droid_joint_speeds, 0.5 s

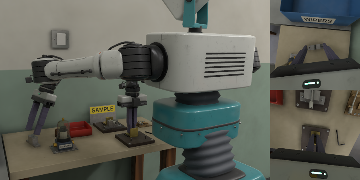R joints 70 9 -82 88 -109 93 -101, 432 16 838, 0 1 -100, -5 -100 -1, 9. L joints 80 39 -87 61 -113 96 124, 562 423 865, -8 36 -93, 98 21 0, 72. Torso joints 361. Base. Camera -609 636 1249, 84 -51 -18, -52 -86 2

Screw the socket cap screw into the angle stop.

[-0.09, -0.02, 0.11, -0.01, -0.09, 0.09, 0.91, 1.00, 0.00, 0.00, 0.00, 0.00, 0.00, 0.00, 0.00, 0.44, -0.001, 0.000, 0.000, 0.000]
